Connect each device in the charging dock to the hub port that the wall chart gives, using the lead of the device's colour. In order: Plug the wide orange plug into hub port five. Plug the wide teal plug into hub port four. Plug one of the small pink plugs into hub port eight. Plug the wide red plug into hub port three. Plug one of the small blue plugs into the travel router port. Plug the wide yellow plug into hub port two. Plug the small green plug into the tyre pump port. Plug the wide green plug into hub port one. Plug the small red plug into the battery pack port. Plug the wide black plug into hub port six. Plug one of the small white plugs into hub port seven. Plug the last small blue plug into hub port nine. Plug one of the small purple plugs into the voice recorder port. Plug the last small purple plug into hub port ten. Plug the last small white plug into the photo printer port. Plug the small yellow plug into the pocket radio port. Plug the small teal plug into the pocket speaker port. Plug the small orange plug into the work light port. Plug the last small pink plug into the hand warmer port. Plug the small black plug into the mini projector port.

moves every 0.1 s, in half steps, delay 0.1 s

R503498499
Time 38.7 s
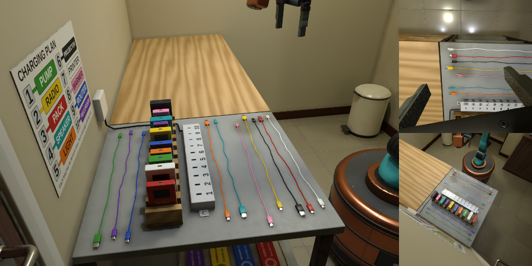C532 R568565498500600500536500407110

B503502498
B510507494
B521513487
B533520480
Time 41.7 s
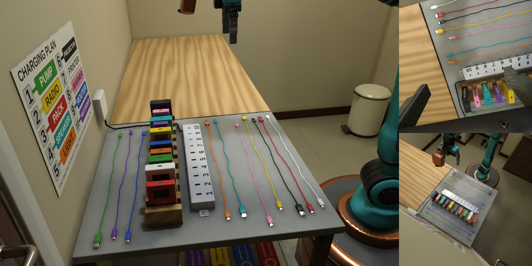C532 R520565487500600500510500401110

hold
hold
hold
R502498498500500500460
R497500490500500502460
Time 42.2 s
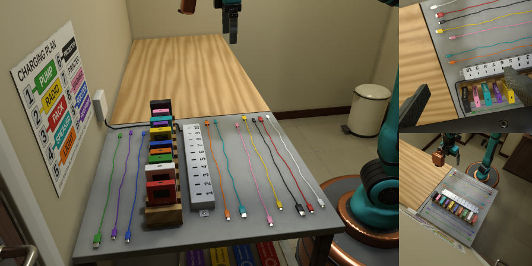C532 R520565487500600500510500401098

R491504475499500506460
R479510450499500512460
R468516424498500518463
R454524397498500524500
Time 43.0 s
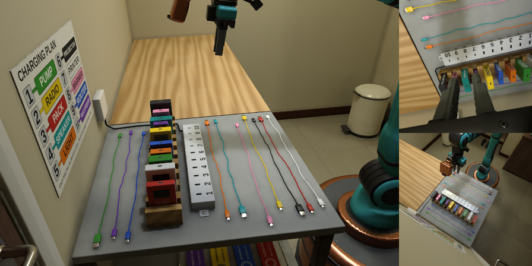C532 R507572462480598498510501401021

R448526384497500528500
R461518412496500522500
R474512439496500516500
R485506466
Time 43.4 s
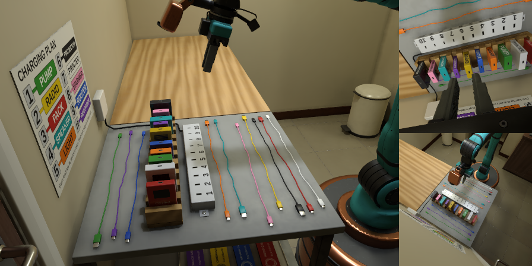C532 R500576446468595497510501401021

R493502485
hold
hold
R502498500500500502500
hold
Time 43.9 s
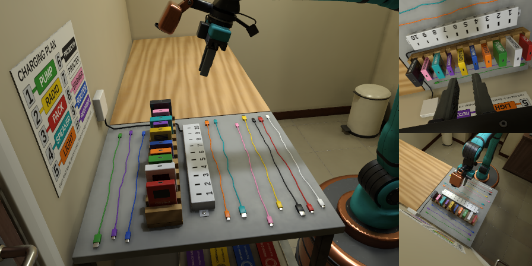C532 R499576444466594497510500400021

hold
hold
E500508
E500531
E500565
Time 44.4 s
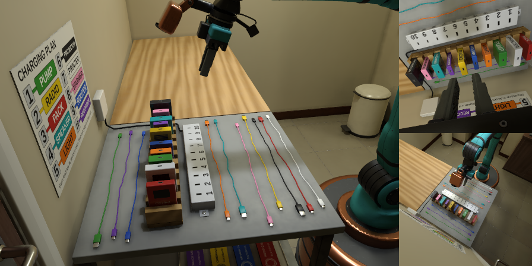C532 R499576444466594497510500400021

E500599
E500623
E500630
E500619
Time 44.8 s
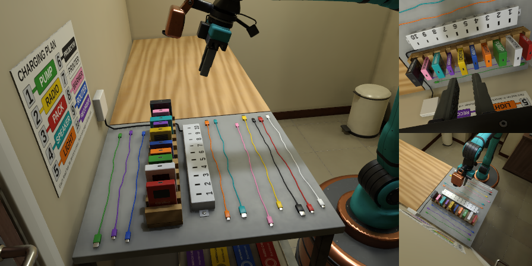C532 R499576444466594497510500400021

E500591
hold
hold
hold
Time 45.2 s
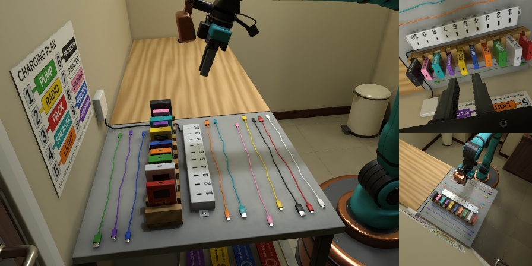C532 R499576444466594497510500400021

hold
hold
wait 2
R502496502500502500504
R503498508502506498500
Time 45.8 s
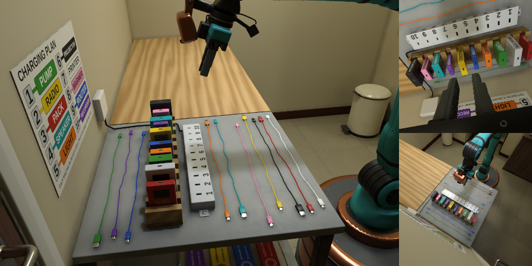C532 R499576444466594497510500400021

R502510520504518498500
R503526536508530497500
R504552556514546497500
R506572572518560499500
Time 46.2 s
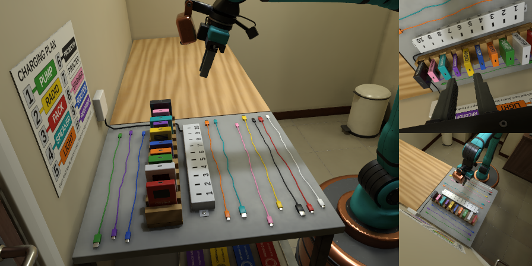C532 R499580449467594504497503400025

R507588584522570501500
R506596590523576505500
R507598592526576509500
R507600592528576514500
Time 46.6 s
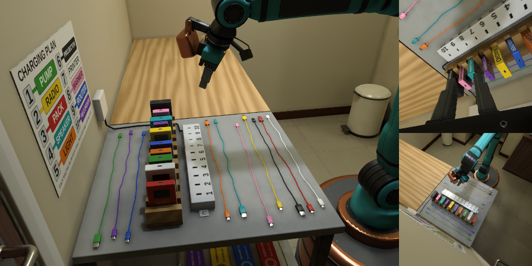C532 R500594462472592527459514410025

R509600593529574520500
R507600591530574524500
R508598591531570529500
R508598591533568532500
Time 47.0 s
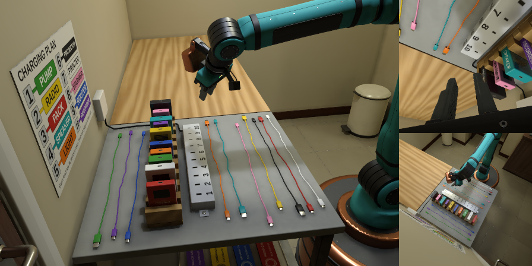C532 R500608475477585547430519431025

R508596592532566536500
R508596589534562539500
R506596582531556538500
R506594570530546535500
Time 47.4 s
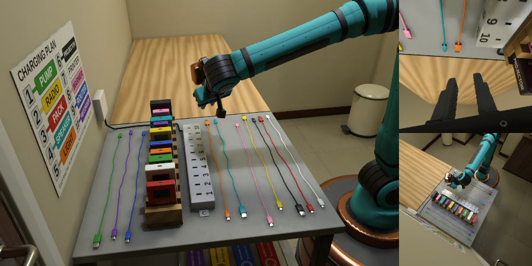C532 R501625490483569570406511467025

R505586553524534529500
R504574536517522521500
R504554519510512512500
R502536509
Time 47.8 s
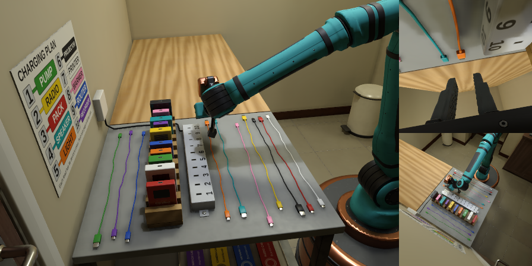C532 R502637497486560579402501482025

R502520502
hold
hold
R502498500
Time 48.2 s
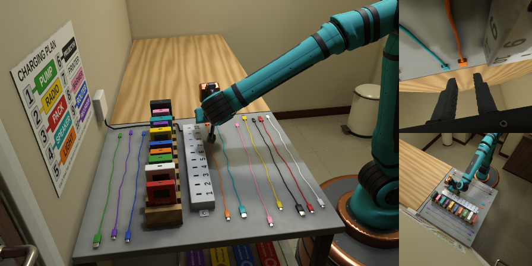C532 R502641498487559580401500484025

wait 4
R502494500
hold
hold
hold
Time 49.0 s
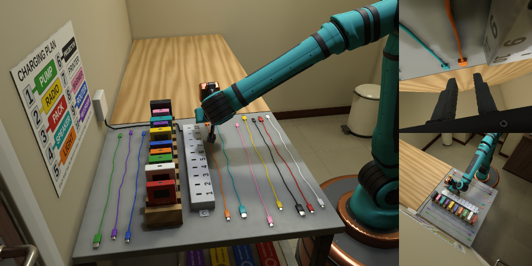C532 R502640498487559580401500483025

hold
R503504507
R501510516
R499522530
R495530540
R496538538
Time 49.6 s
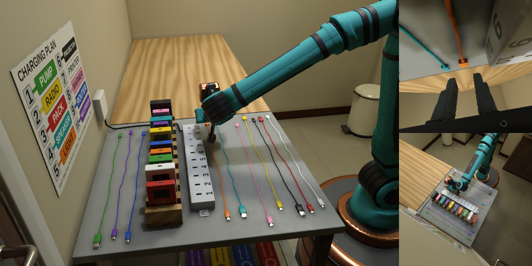C532 R502642501487559580401500483025

R497538530
R499532516
R501522508
hold
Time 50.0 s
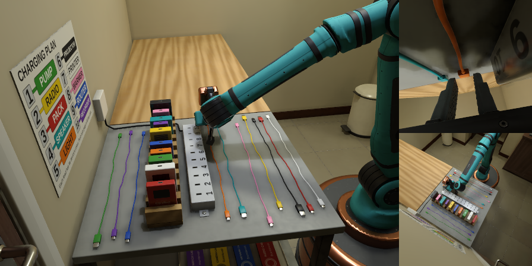C532 R501648505487559580401500484025

R502504500
hold
R502500500498500500475
hold
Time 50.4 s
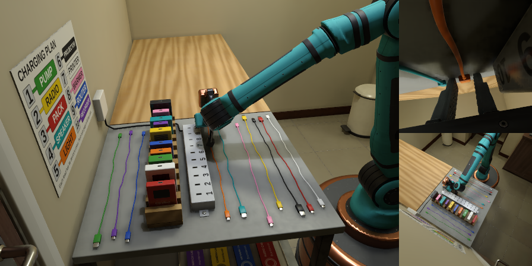C532 R501649505487558580401500483025

hold
hold
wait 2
R500492500
R500480500
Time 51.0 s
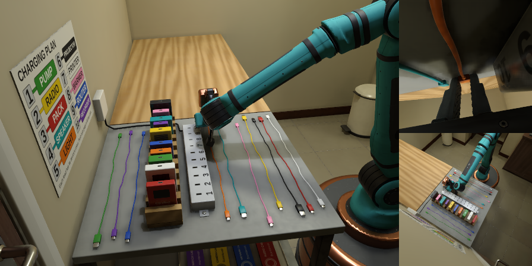C532 R501649505487559580401500484015

R499460494501496494500
R500438488502490486500
R498418473503480472500
R495408460501470460500
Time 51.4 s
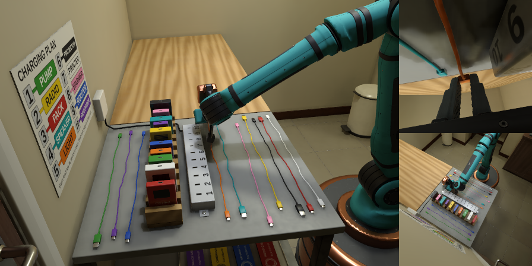C532 R500642504487559579402506479015

R493408447501458445500
R491416438502450436500
R492432432503446430500
R491450432503444428500
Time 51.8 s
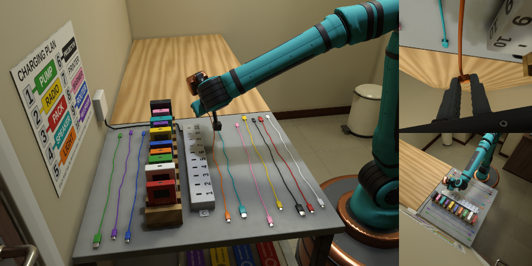C532 R499629495487563577417536457015

R491468430502442429500
R492482431500440429500
R489488430500440429500
R491490431501438429500
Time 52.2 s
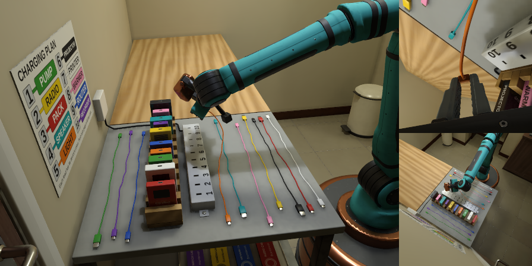C532 R498625484489566574453562437015

R490490430502438432500
R492492430500436432500
R492492431501436432500
R489492431500436433500
